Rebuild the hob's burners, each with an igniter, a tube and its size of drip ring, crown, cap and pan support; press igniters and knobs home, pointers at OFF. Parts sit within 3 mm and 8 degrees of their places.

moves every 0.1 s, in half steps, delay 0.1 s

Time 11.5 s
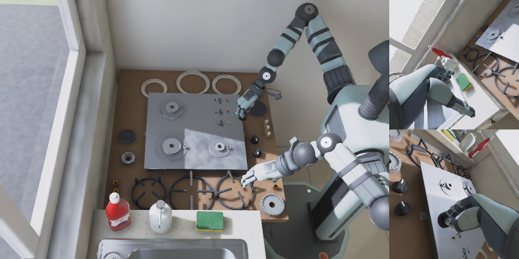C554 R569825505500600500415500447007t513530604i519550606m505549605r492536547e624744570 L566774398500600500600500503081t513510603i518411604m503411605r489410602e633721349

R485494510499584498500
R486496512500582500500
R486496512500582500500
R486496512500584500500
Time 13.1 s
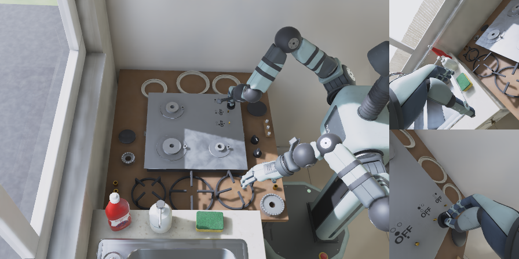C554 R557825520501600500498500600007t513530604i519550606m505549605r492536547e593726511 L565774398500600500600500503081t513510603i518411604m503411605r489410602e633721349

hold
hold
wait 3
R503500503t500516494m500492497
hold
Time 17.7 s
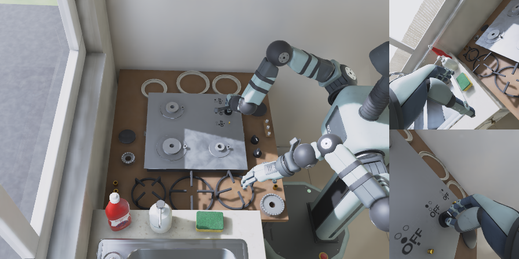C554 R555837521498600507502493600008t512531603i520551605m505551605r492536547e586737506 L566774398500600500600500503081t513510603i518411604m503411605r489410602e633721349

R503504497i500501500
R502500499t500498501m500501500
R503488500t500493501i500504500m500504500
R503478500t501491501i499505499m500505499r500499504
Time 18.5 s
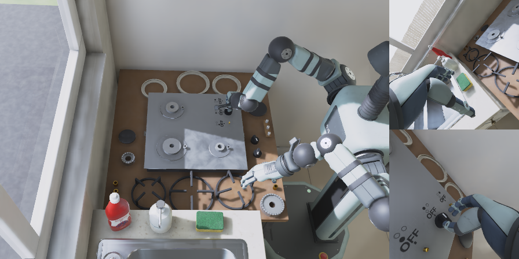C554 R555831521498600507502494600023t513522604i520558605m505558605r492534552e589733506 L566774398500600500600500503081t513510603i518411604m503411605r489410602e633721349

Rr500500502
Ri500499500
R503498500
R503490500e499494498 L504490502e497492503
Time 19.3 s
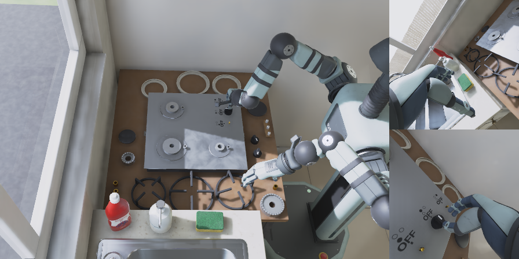C554 R555826521498600507502493600022t513522604i520556606m505557605r492534555e589728506 L566770398500600500600500503081t513510603i518411604m503411605r489410602e633717349

R503452500e502458499 L504452502e500456503
R503460500e497462497 L503458500e498460501
R501462502e497464497 L501460502e496460501
R501462502e496464498 L501462502e496460501
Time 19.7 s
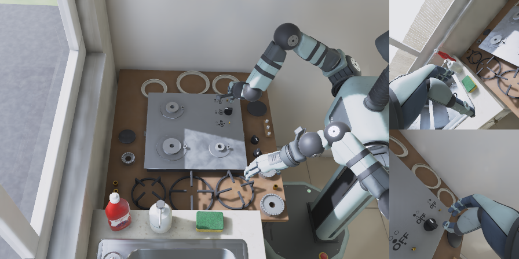C554 R555816521498600506502494600022t513522604i520556606m505557605r492534555e590718507 L566759398500600500600500503081t513510603i518411604m503411605r489410602e634707350

R501460502e497464500 L503462500e496460501
R504458502e499462498 L504458502e497460500
R504460502e499462498 L504458502e496460501
R503464500e496466498 L503462503e494460500
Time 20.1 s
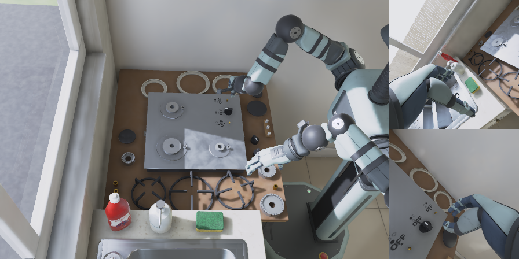C554 R555807521498600507502494600022t513522604i520556606m505557605r492534555e590709507 L566750398500600500600500503081t513510603i518411604m503411605r489410602e634699349

R501474502e492474496 L501474502e493466498
hold
hold
hold
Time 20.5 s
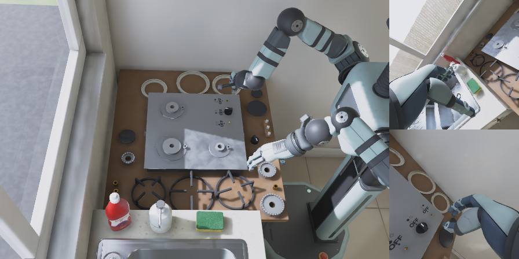C554 R555802521498600507502493600022t513522604i520556606m505557605r492534555e589703506 L566745398500600500600500503081t513510603i518411604m503411605r489410602e633692349

hold
hold
R500508479500476500500t500497500i500503500m500502500
R498518457497452500500m500503500
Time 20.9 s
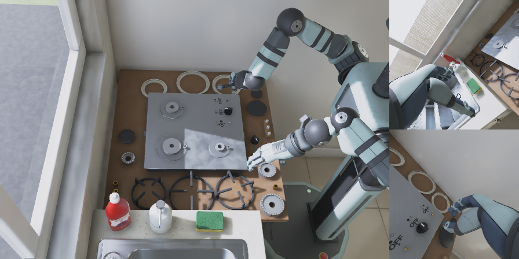C554 R555802521498600507502493600022t513522604i520556606m505557605r492534555e589703506 L565745398500600500600500503081t513510603i518411604m503411605r489410602e633692349

R498522449497430500500
R501520452497418500500
R505520454496410498500
R506520458497410497500
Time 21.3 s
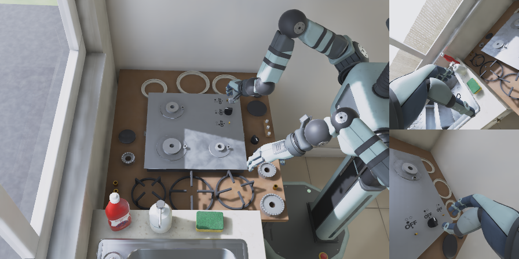C554 R554806511497600504456495590028t512519604i520559606m505560605r492534555e590702503 L565745398500600500600500503081t513510603i518411604m503411605r489410602e633692349

R509520464499412498500e500500537
R511522464497410500500e501504560
R514524464497408497500e502508577
R520526465497410497500e506504566
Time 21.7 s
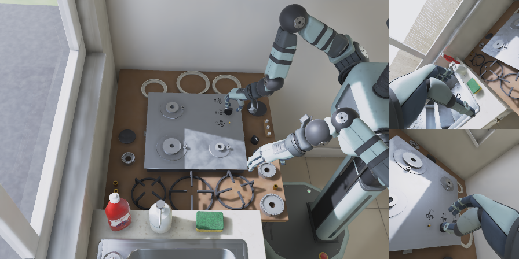C554 R556811501498600501410498543028t513519604i520559606m505560605r492534555e590701510 L565745398500600500600500503081t513510603i518411604m503411605r489410602e633692349

R530528467499412498500e505504540
R538530468500418500500e497512521
R562542468500440500500e481534511
R589556472500466500500
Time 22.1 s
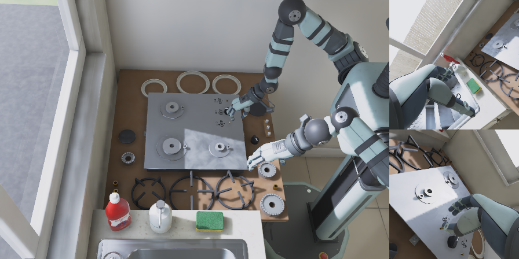C554 R562818494500600500402500481028t513519604i520559606m505560605r492534555e591702519 L566745398500600500600500503081t513510603i518411604m503411605r489410602e633692349

R599570484
R590572497
R565568505
R535556507
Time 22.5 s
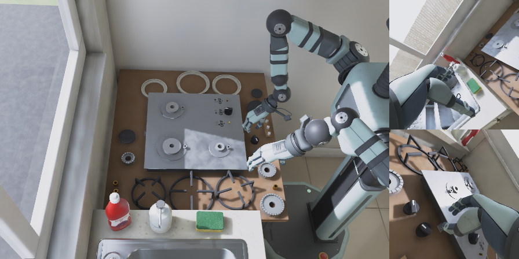C554 R581832490500600501406500466028t513519604i520559606m505560605r492534555e584720523 L565745398500600500600500503081t513510603i518411604m503411605r489410602e633692349

R514538504
R506520500
R503508500
R503504500
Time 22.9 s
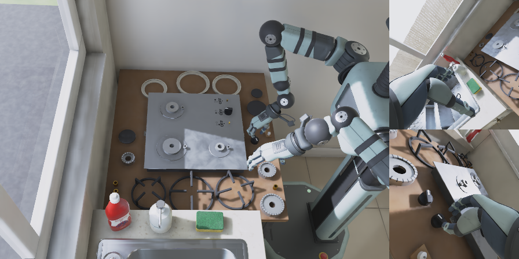C554 R585840491500600501406500466028t513519604i520559606m505560605r492534555e582733526 L565745398500600500600500503081t513510603i518411604m503411605r489410602e633692349

hold
hold
hold
hold
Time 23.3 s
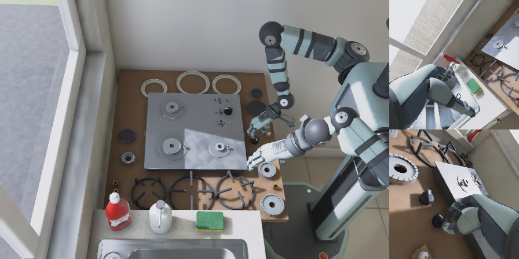C554 R585841491500600501406500466028t513519604i520559606m505560605r492534555e582734526 L565745398500600500600500503081t513510603i518411604m503411605r489410602e633692349

R501514502498500501500
R501528502
R501532502
R503526500e498528501
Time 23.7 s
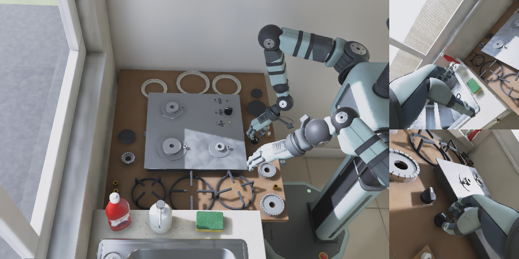C554 R585845491500600500406500466028t513519604i520559606m505560605r492534555e582738526 L565745398500600500600500503081t513510603i518411604m503411605r489410602e633692349

R503516500e501518504
hold
hold
hold
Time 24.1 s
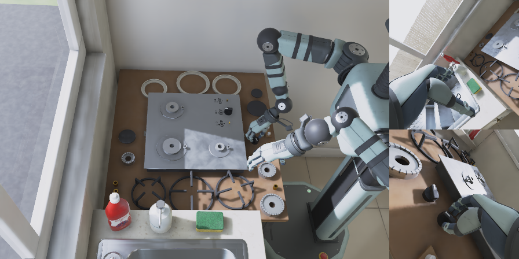C554 R585848491500600500406500466028t513519604i520559606m505560605r492534555e582742527 L565745398500600500600500503081t513510603i518411604m503411605r489410602e633693349

Rt500501500i500498500m500499500
Rt500504500i500494500m500495500
hold
Rt500504500i500494500m500495500
Rt500503500i500494500m500495500
Rt500503500i500494500m500495500
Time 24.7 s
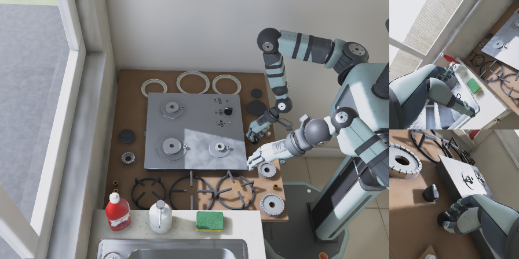C554 R585848491500600500406500466019t513523604i520554606m505555605r492534555e582742527 L565745398500600500600500503081t513510603i518411604m503411605r489410602e633693349

Rt500503500i500494499m500495500
Rt500503500i500494499m500495500
Rt500504500i500494500m500495500
Rt500499500i499500500m500495500
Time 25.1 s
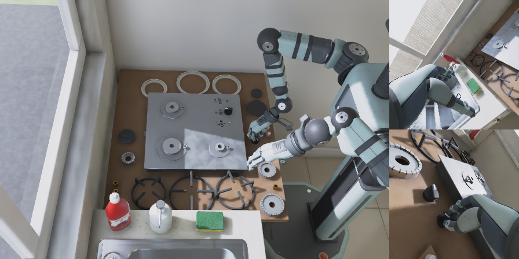C554 R585848491500600500406500466011t513525604i520547605m505549605r492534555e582742527 L565745398500600500600500503081t513510603i518411604m503411605r489410602e633693349

Rt500504499i499499499m500499499
Rt501512496i498496497m500497497r500500498
Rt502519494i499493497m499495496
Rm499494497r500500497
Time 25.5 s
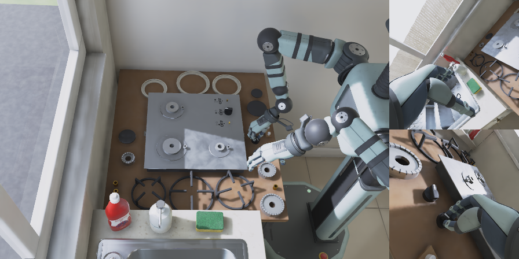C554 R585848491500600500406500466009t513526604i520546605m505548605r492534555e582742527 L565745398500600500600500503081t513510603i518411604m503411605r489410602e633693349

Ri499492497m499493497
Ri498491497r500500498
Rt501515495r500500498
Rr500500498
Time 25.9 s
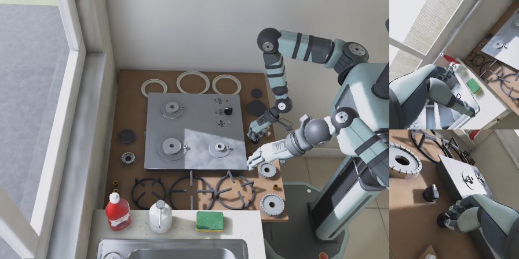C554 R585848491500600500406500466007t513527604i520546605m505548605r492534552e582742527 L565745398500600500600500503081t513510603i518411604m503411605r489410602e633693349

hold
R503496500r500500498
R503488500
R501474502
R503458503r500501498
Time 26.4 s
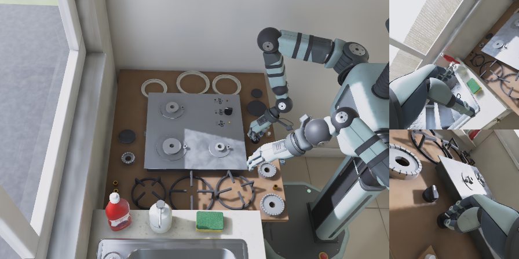C554 R585847491500600500406500466007t512527604i520546605m505548605r492534549e582741527 L565745398500600500600500503081t513510603i518411604m503411605r489410602e633693349

R498442504
R477426507
R452418515
R424436528i498491496r500501499
